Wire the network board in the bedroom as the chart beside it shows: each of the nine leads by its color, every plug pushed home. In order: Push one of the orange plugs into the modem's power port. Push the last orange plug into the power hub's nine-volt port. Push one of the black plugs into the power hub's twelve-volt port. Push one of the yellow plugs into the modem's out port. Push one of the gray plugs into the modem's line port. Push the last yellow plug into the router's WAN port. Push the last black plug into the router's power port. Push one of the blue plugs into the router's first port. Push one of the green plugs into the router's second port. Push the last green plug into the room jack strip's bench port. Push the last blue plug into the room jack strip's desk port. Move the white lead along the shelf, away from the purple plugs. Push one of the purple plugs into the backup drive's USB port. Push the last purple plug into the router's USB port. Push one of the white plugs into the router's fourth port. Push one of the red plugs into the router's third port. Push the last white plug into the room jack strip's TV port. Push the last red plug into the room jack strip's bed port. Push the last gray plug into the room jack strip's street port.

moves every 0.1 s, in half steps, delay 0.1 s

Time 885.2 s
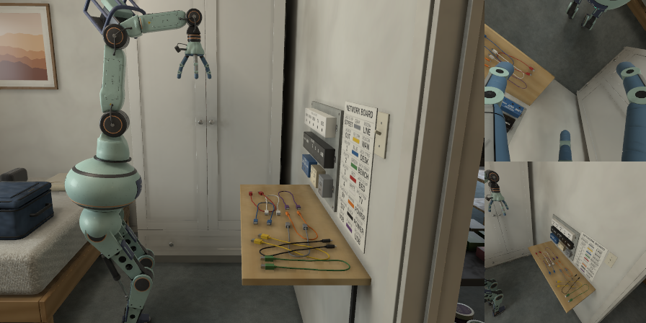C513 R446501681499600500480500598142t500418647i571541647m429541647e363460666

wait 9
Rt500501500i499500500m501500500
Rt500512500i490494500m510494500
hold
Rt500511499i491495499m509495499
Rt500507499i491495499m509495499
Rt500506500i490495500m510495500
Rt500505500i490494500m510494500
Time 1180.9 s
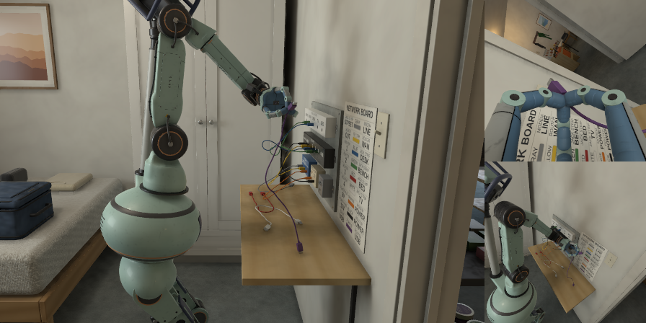C513 R535527517537516409494599515000t500492631i508502634m492502634e449461554

R514588575510490508500
R526588572519480514500
R530588567524472518500
R527588566522466519500
R524590568520460520500
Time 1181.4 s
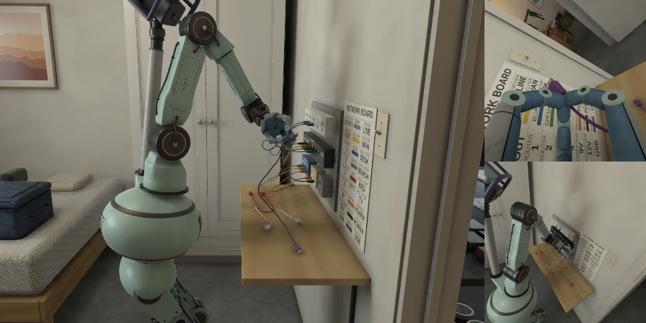C513 R540552538547529417483596524000t500492631i508502634m492502634e465464562

R520588571519458518500
R518588570519458518500
R514588572518458519500
R512590576516458521500
R511586574515458519500
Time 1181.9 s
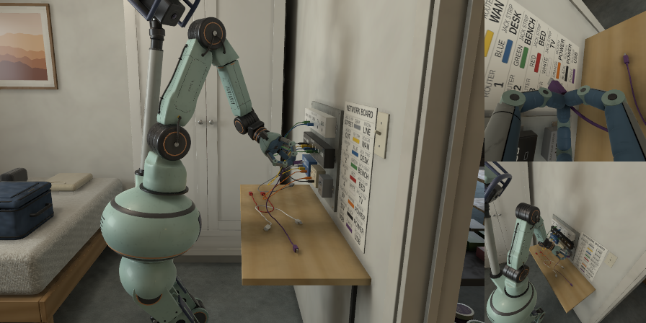C513 R546576557566550444458586528000t500492631i508502634m492502634e472468568

R509586575515456519500
R506586575514452522500
R512576569512452518500
R523562559512454514500
R542550549510458508500
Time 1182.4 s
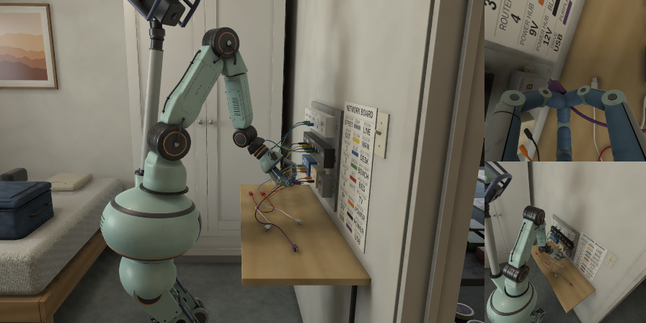C513 R548600578571567479435574515000t500492631i508502634m492502634e483475575

R557538539508464504500
R557522525506478501500
R547506510503490501500
R528498503
hold
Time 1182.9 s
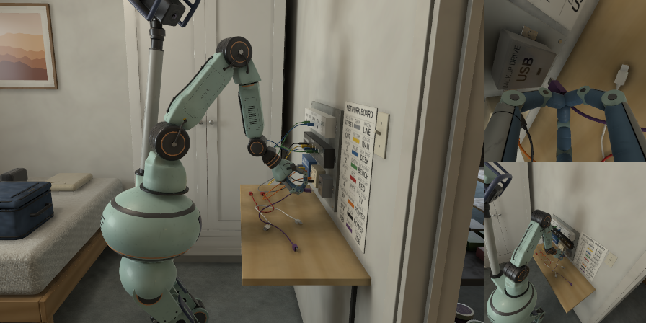C513 R561609588571571500429571502000t500492631i508502634m492502634e493481575

hold
hold
R504498499502498496500
R511498498504496492500
R512498497504496492500
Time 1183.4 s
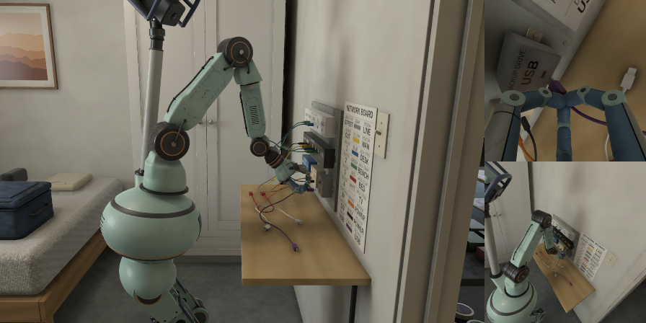C513 R563608588572569502431572502000t500492631i508502634m492502634e494481574

R511498498504498492500
R509498499
R507498500
R507500500
R506500501
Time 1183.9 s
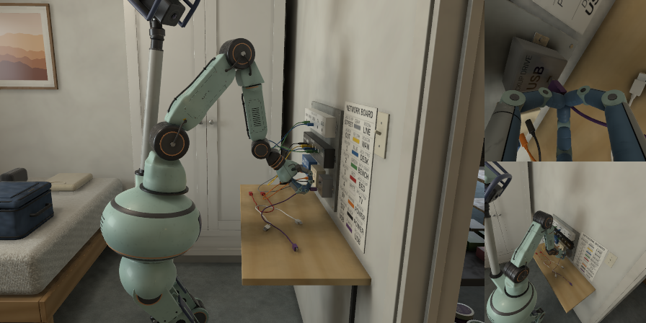C513 R565608587575566505434575503000t500492631i508502634m492502634e496483574

R506500501
R506500501
R504500499
hold
hold
